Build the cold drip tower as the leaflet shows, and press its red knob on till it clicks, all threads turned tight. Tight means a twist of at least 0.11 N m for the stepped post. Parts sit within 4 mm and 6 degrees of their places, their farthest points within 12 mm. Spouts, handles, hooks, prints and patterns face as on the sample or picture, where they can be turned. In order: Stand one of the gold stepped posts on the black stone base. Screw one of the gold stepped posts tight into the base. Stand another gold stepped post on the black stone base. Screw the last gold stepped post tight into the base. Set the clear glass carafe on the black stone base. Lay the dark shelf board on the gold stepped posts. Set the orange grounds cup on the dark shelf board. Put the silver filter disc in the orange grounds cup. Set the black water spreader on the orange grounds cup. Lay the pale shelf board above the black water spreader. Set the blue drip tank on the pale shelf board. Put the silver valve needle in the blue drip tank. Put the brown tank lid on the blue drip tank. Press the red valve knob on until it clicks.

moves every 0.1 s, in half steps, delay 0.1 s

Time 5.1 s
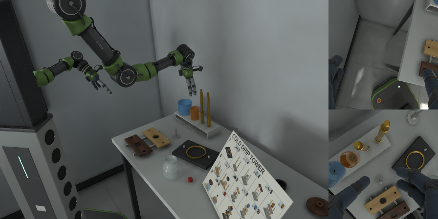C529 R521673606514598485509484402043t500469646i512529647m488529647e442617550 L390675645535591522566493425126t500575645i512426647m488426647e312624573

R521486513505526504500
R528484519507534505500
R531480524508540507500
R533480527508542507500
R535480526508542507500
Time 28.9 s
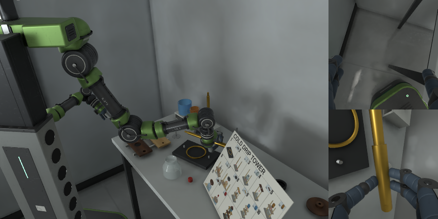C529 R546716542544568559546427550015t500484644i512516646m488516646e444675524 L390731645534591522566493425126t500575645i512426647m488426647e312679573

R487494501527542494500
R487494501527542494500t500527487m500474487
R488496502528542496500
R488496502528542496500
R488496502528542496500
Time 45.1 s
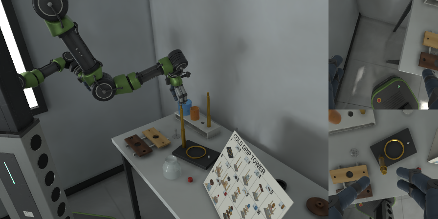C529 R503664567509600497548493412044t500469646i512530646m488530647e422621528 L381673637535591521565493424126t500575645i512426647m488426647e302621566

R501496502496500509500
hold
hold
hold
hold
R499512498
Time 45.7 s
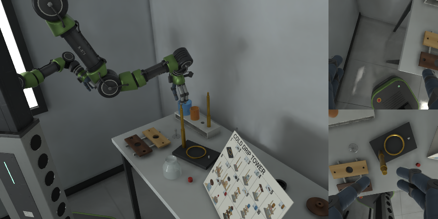C529 R504664568503600494548493413044t500469646i512530646m488530647e428618530 L380673637535591521565493424126t500575645i512426647m488426647e302621566

R497526499
R497544499
R497554499t500504500i500496500m500496500
R497558499t500505500i500495500m500495500
R497554499t500505500
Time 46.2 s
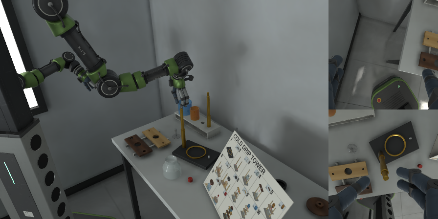C529 R504670568503600494548493413043t500470646i512529646m488530647e428618530 L381673637535591521565493424126t500575645i512426647m488426647e302621566

R497544499t500504500i500496500m500495500
R499532498t500507498i500495499m500495499
R496520497t500502500i500498500m500498500
Rt500508498i500494499m500494499
R496502497t500498501i500500501m500500501
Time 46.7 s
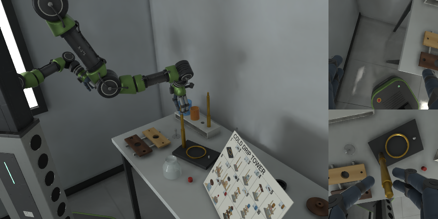C529 R504679568503600494548493413028t500478645i512523646m488523646e428619530 L381673637535591521565493424126t500575645i512426647m488426647e302621566

Rt500502501i500497501m500497501
Rt500502501i500496501m500496501
Ri500495500m500495500
Rt500505500i500494500m500494500
Rt500505500i500494500m500494500
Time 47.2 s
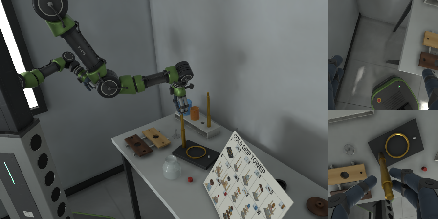C529 R504680568503600494548493413019t500481645i512518647m488517647e428619530 L381673637535591521565493424126t500575645i512426647m488426647e302621566

Rt500505500i500495500m500494500
Rt500505500i500494500m500494500
Rt500505500i500499499m500497499
Rt500505500m500499499
Rt500504498i500494498m500495498
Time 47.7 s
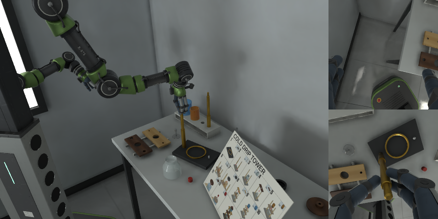C529 R504680568503600494548493413008t500488646i512514647m488512647e428619530 L381673637535591521565493424126t500575645i512426647m488426647e302621566

Rt500513494i500486495m500487495
Rt500520488i500478491m500479491
Rt500523486i500477489m500478489
Rm500480491
Rm500482491
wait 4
R498492501
hold
hold
R497494499
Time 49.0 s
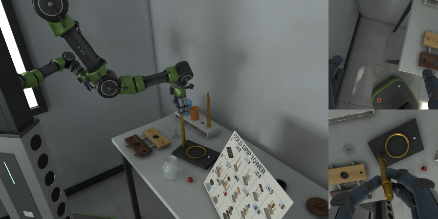C529 R504680568503600494548493413002t500491644i512512647m488508646e428619530 L381673637535591521565493424126t500575645i512426647m488426647e302621566

R497496499
R495502498
R496504497500502500500
R497502499500514500500
R499500498500532500500i500477489m500485493
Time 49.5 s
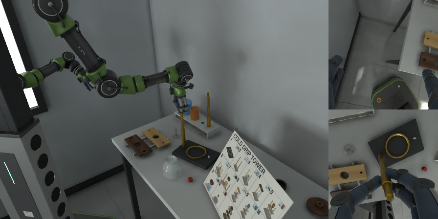C529 R504680568503600494548493413002t500491644i512512646m488507645e428619530 L380673637535591521565493424126t500575645i512426647m488426647e302621566

R500500500502556499500
R500500500502576499500
R500500500502588499500
R501500497500594500500
R502500499500596500500
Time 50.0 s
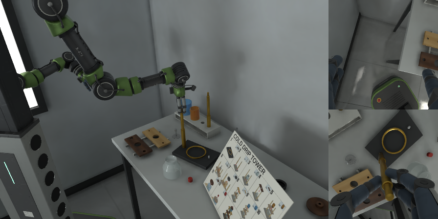C529 R504680568501600493512493401001t500491644i512512646m488507645e423620528 L381673637535591521565493424126t500575645i512426647m488426647e302621566

R501500497502596499500
R501500497502596499500
R501500497502594499500
R501500497502580499500
R498500496502564499500
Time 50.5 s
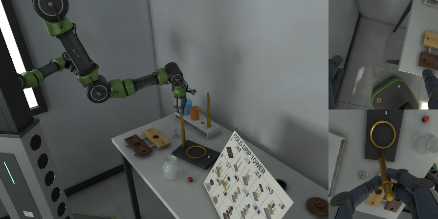C529 R505680568496600494448493415001t500491644i512511646m488507645e416622527 L381673637535591521565493424126t500575645i512426647m488426647e302621566

R498498496502540499500
hold
hold
hold
hold
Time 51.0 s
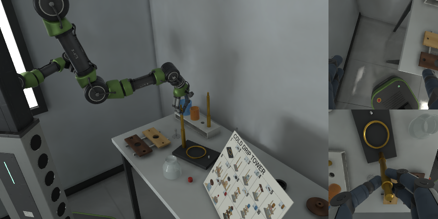C529 R505680568495600496425494434002t500491644i512511646m488507645e414623527 L381673637535591521565493424126t500575645i512426647m488426647e302621566

Rt500517491i500482492m500489495
Rt500506498i500494498m500496499
Rt500499500i500501500m500501500
Rt500498500i500502500m500502500
Rt500497500i500503500m500503500
Rt500497500i500504500m500505500
Rt500490500i500508499m500514500
R499498498t500491501i500509500m500516501
Ri500506500m500512501
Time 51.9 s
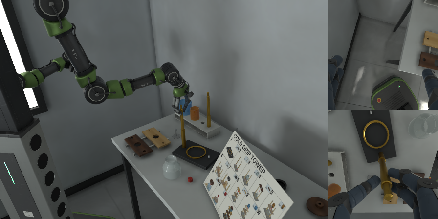C529 R505680568495600496425494434013t500485644i512517647m488512646e414623527 L381673637535591521565493424126t500575645i512426647m488426647e302621566

Ri500502500m500504501
R497496499498496501500i500499500
R497488499495480503500
R497482499489456509500m500499500
R496484502480422513500
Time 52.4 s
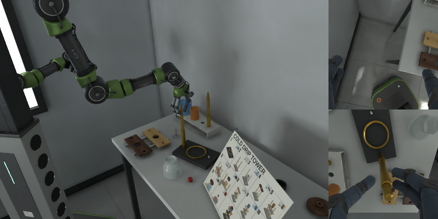C529 R505680568494600495427492432027t500478645i512522647m488522647e414623527 L381673637535591521565493424126t500575645i512426647m488426647e302621566

R496490505472394515500
R494496506464374513500
R492498507461368508500
R489498504464366501500
R488498502470366496500
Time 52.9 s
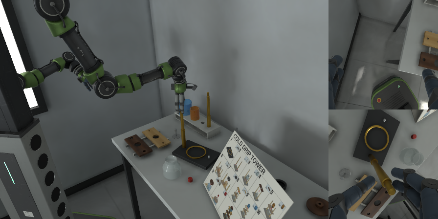C529 R504679568498596471489471405027t500478645i512521647m488522647e424620532 L381673637535591521565493424126t500575645i512426647m488426647e302621566

R485498497481364494500
R487498493491364496500
R489498492496364497500
R492498490499364498500
R494498489500364500500
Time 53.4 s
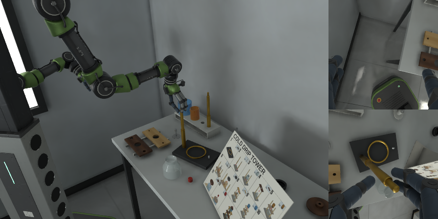C529 R503678567532591472567458440027t500478645i512521647m488522647e420621532 L380673637535591521565493424126t500575645i512426647m488426647e302621566

R496500489498366501500
R497498490498366501500
R497498490500364500500
R499498489500364500500
R500498488500364500500
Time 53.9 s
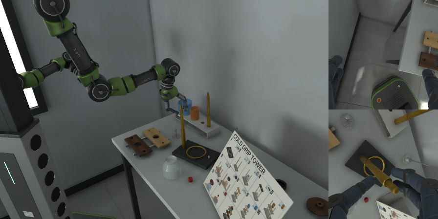C529 R503678566542590509588457520027t500478645i512521647m488522647e416622529 L381673637535591521565493424126t500575645i512426647m488426647e302621566

R503498489500364500500
R505498493498364501500
R506498494497364499500
R507498496497364499500
R507498496499364498500
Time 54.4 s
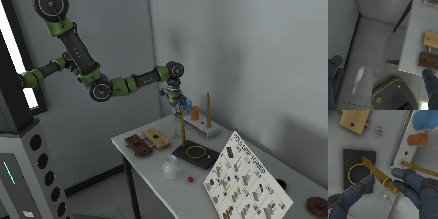C529 R504678566516590540535457583027t500478645i512521647m488522647e420621528 L381673637535591521565493424126t500575645i512426647m488426647e302621566

R506498499500364500500
R507496501499364498500
R505498502499364498500
R506498503499364498500
R505498504499364498500
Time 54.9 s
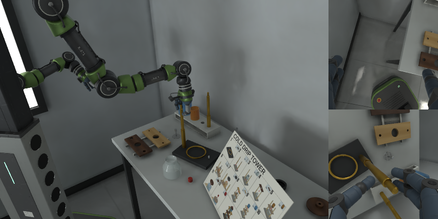C529 R505678566481590538459457581027t500478645i512521647m488522647e427619531 L381673637535591521565493424126t500575645i512426647m488426647e302621566

R504496507499364498500
R502496508499368498500
R499498507500386500500
R498498505502410499500
R498498501502444499500
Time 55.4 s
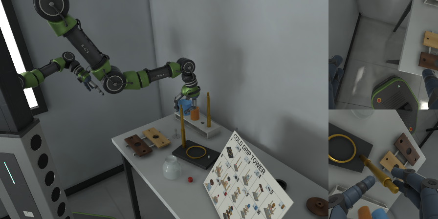C529 R506678567458591503410458507027t500478645i512521647m488522647e433616534 L381673637535591521565493424126t500575645i512426647m488426647e302621566

hold
hold
hold
hold
hold
hold
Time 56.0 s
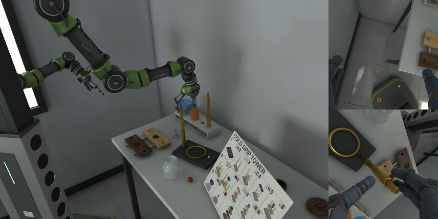C529 R506678567458591493411458485027t500478645i512521647m488522647e433616535 L381673637535591521565493424126t500575645i512426647m488426647e302621566

R496498497
R495500498
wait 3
R497498499
R498498501t500504500i500496500m500496500
Rt500505500i500495500m500495500
Rm500495500
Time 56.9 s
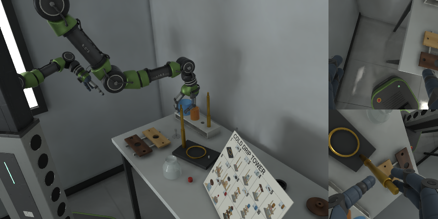C529 R506679567458591493411458485024t500479645i512520647m488520647e433616535 L381673637535591521565493424126t500575645i512426647m488426647e302621566

Rt500505500i500495500m500495500
Rt500505500i500495500m500495500
Rt500505500i500495500m500495500
Rt500500501i500495500m500495500
Rt500499500i500499500m500495500
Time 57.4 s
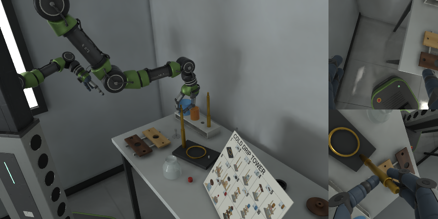C529 R506679567458591493411458485012t500485646i512514647m488513647e433616535 L381673637535591521565493424126t500575645i512426647m488426647e302621566

Rm500495500
Ri500500499m500495500
Rt500502499i500498499m500499499
R497498499t500507497i500494498m500497498
Rt500512496i500490497m500494497
Rt500514495i500489496m500491496
R496496497500502500500t500509497i500492497m500495498
R495496496500522500500
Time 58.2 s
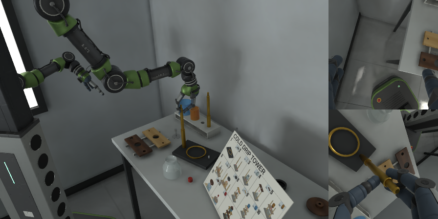C529 R506679567458591493411458485007t500487645i512513647m488508646e433616535 L381673637535591521565493424126t500575645i512426647m488426647e302621566

R496496493500548500500t500507497i500491497
R495496491500586500500
R493498488500616500500t500509496m500496498
R492498486500636500500t500511496i500491497m500495498
R491498487500646500500t500513495i500491496
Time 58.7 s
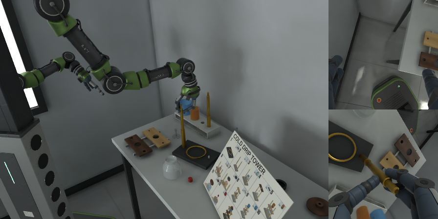C529 R506679567459591510411458519006t500486645i512511646m488507646e432617534 L381673637535591521565493424126t500575645i512426647m488426647e302621566

R487498489500648500500m500495498
R485498490499648503500
R484498491499648503500
R483498494501648502500
R482498496501648502500
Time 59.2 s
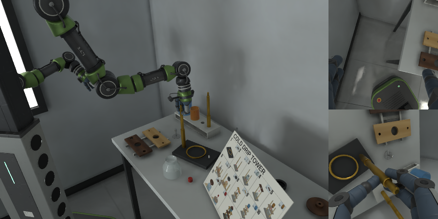C529 R505679566487590541470457585006t500487645i512511646m488507646e425620530 L381673637535591521565493424126t500575645i512426647m488426647e302621566

R481498499501648502500
R481496503501648502500
R483496507501648502500
R484496509501648502500
R488496511501648502500
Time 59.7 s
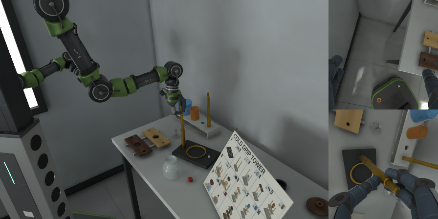C529 R504679566529590532558457569006t500487645i512512646m488507646e417622528 L381673637535591521565493424126t500575645i512426647m488426647e302621566

R491496512501648502500
R493496513503648501500t500511496i500489496m500493497
R496496514503648501500
R499496514503648501500
R502496512503648501500
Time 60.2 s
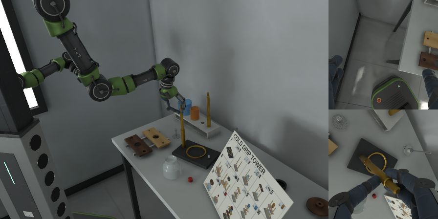C529 R503679567543590496590457494006t500488645i512512647m488508646e417622530 L380673637535591521565493424126t500575645i512426647m488426647e302621566

R504496511504648500500
R505496509504648498500
R508498507502646499500
R509496504502646499500
R510496501502646499500
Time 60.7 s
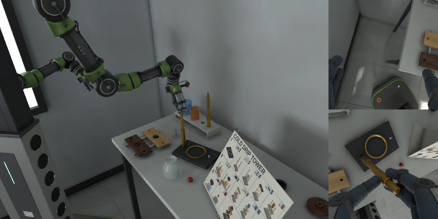C529 R503679568515590460532457415005t500488645i512512647m488508646e424619535 L381673637535591521565493424126t500575645i512426647m488426647e302621566

R511496499502648499500
R509496495502644499500
R508498493502624499500t500506497i500492496m500496498
R506496494499598498500
R503496496499562498500
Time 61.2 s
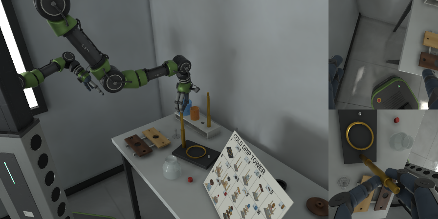C529 R505679568474591467446458427006t500488645i512512647m488508646e431616537 L381673637535591521565493424126t500575645i512426647m488426647e302621566

Rt500508497i500491496m500494497
Rt500509497i500490496m500493497
Rt500510496i500488495m500492496
hold
hold
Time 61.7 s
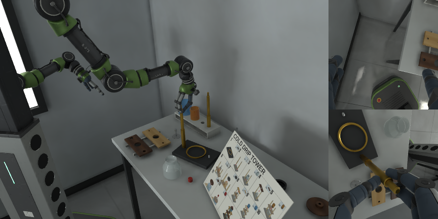C529 R505679568467591475427458445005t500488644i512512646m488508646e432616536 L381673637535591521565493424126t500575645i512426647m488426647e302621566

Rt500505498i500494498m500496498
Rt500499500i500500501m500500501
Rt500498500i500502500m500502500
Rt500497500i500503500m500503500
R496498497t500496500i500503499m500504499
Rt500492500i500508499m500511499
Rt500493501i500508500m500513500
Ri500506500m500513500
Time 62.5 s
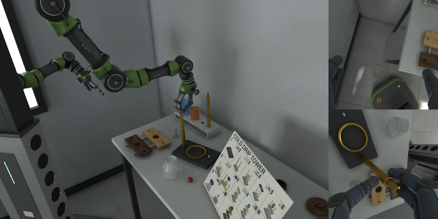C529 R505679568467591474428458445013t500484645i512516647m488512646e432616537 L381673637535591521565493424126t500575645i512426647m488426647e302621566

Ri500502500m500505501
Rt500499500m500500501
R496498500500488500500t500499500i500499500
R494498501500466500500m500498500
R492498502500432500500
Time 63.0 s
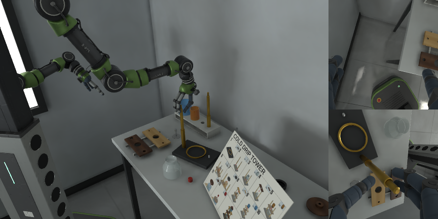C529 R505679568467591474428458444028t500478645i512522647m488523647e432616537 L381673637535591521565493424126t500575645i512426647m488426647e302621566

R490498503500398500500
R488498502500372500500
R488496502500360500500
R487498501500354500500
R486498499500354500500
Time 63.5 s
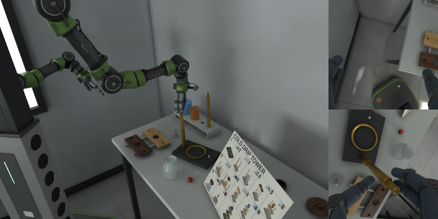C529 R504679568491590458480457412027t500478645i512522647m488522647e428617536 L381673637535591521565493424126t500575645i512426647m488426647e302621566

R486498496500354500500
R488498495501354502500
R489498492501352502500
R491498491501352502500
R491500489500352500500
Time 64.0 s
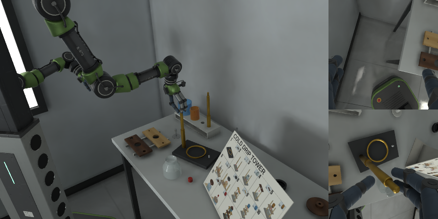C529 R503679568528590467558457431027t500478645i512522647m488522647e420621533 L381673637535591521565493424126t500575645i512426647m488426647e302621566

R496498489500354500500
R498498488500354500500
R499498489500352500500
R500498488498352501500
R501498490498352501500
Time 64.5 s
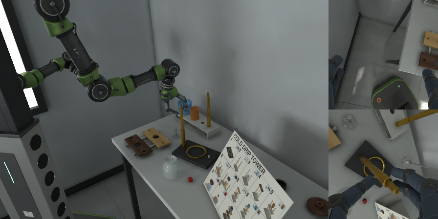C529 R503679567542590508589457515027t500478645i512522647m488522647e416622529 L381673637535591521565493424126t500575645i512426647m488426647e302621566

R504498491497352499500
R505498493500352500500
R506498494500352500500
R507498496499352498500
R507498496499352498500
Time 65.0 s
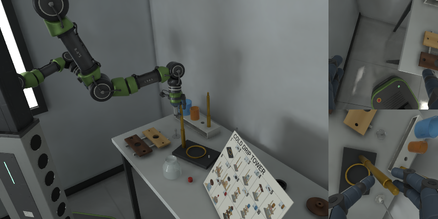C529 R504679566511590542523457587027t500478645i512522647m488522647e420621529 L381673637535591521565493424126t500575645i512426647m488426647e302621566

R509498500499352498500
R508498502497354499500
R507496505499354498500
R504496507499354498500
R502498508499352498500
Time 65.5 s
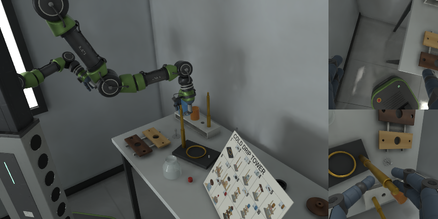C529 R505679566470590531437457565027t500478645i512522647m488522647e429618532 L381673637535591521565493424126t500575645i512426647m488426647e302621566

R501498506499364498500
R500498504501388497500
R499496503501420497500
R498498501
hold
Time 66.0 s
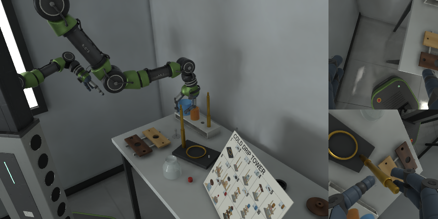C529 R506679567458591496410458492027t500478645i512522647m488522647e433616535 L381673637535591521565493424126t500575645i512426647m488426647e302621566

hold
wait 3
R496498500t500504500i500496500m500495500
Rt500505500i500495500
Ri500495500m500495500
Rt500505500i500495500m500495500
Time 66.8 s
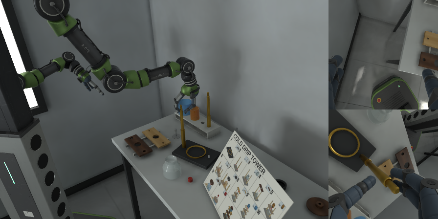C529 R505679568459591493410458485022t500480645i512519647m488519647e433616535 L381673637535591521565493424126t500575645i512426647m488426647e302621566

Rt500505500i500495500m500495500
Rt500505500i500495500m500495500
Rt500505500i500495500m500494500
Rt500499500i500500499m500494500
Rm500494500
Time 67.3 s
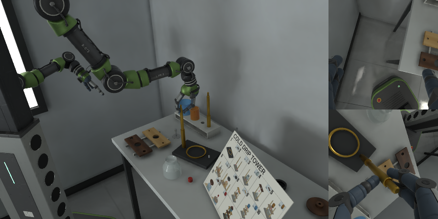C529 R505679568459591493410458485011t500486646i512514647m488512647e433616535 L381673637535591521565493424126t500575645i512426647m488426647e302621566

Ri500500499m500494499
Rt500504499i500497499m500498499
Rt500510497i500493498m500497498
R498498496500502500500t500512496i500491498m500496498
R498496496500522500500t500510496m500495497
R496496493500548500500
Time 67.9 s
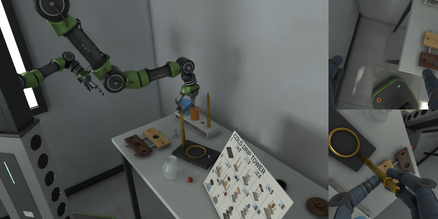C529 R505679568459591493410458485007t500487645i512514646m488508647e433616535 L381673637535591521565493424126t500575645i512426647m488426647e302621566

R494496489500586500500i500492497m500495497
R493496488500616500500i500492497m500496499
R492498486500636500500t500511496i500491497m500496499
R491498487501644502500t500512495i500491497
R486498487501646502500t500513494i500490496m500495498
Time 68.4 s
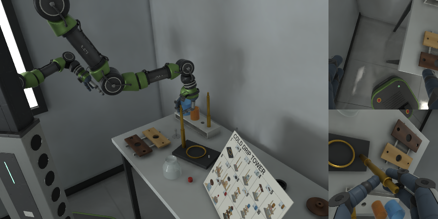C529 R505679567464591521421458545006t500487645i512512647m488506646e431617533 L381673637535591521565493424126t500575645i512426647m488426647e302621566

R485498490501648502500m500496498
R482498492498648501500
R482498496498648501500
R480498497499648503500
R481498499501648502500
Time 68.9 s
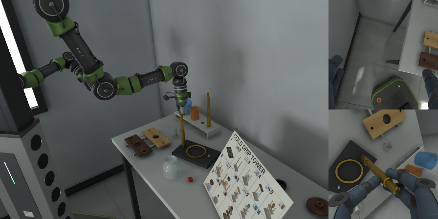C529 R504679566500591542498458591005t500487645i512513647m488506646e423620529 L381673637535591521565493424126t500575645i512426647m488426647e302621566

R483496502501648502500
R483496507501648502500
R485496510501648502500
R488496511501646502500
R491496512503646501500
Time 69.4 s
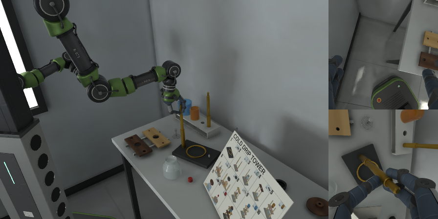C529 R503679566537590522577457547005t500488644i512513647m488506646e416622528 L381673637535591521565493424126t500575645i512426647m488426647e302621566

R493496513503646501500
R496496514503648501500
R499496514503648501500
R502496512503648501500t500511496i500489495
R507496512503648501500
